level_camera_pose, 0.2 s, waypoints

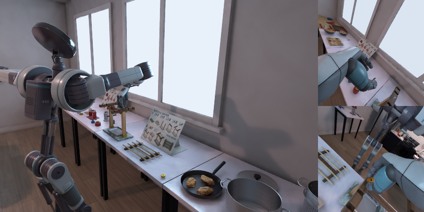R -304 466 1719, 1 100 1, -57 1 -82, 16, tips 21 37 153, 33 73 154, 8 74 155. L -670 347 1933, 79 58 19, 23 0 -97, 47, tips 21 -24 153, 30 -91 155, 6 -91 154. Base. Camera 1577, 1 26 97, 100 -3 0
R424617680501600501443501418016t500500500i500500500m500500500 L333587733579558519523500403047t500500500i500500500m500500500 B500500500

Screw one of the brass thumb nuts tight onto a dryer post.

R424617680500600500409500458002t503518495i498490497m500493497 L333587733579558519523500403046
